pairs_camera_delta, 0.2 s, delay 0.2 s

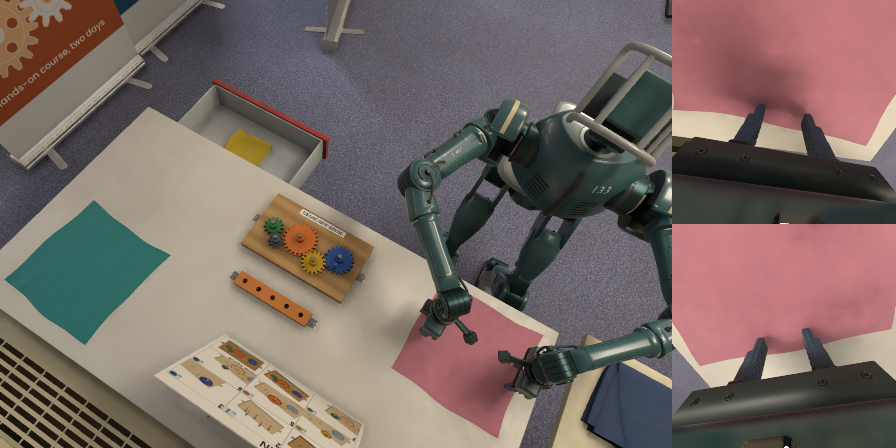R 250 265 1141, -5 43 90, -56 73 -38, 50. L 456 390 1096, -7 42 90, 55 -74 39, 51. Base. Camera 1955, 6 -43 -90

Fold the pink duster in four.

R: position x=-1 y=+6 z=+10 rotation rx=-0.1 ry=+0.0 rz=+0.0 | L: position x=-1 y=+6 z=+9 rotation rx=+0.0 ry=-0.1 rz=+0.0 | base forward=+0 left=+0 turn_left=+0.0
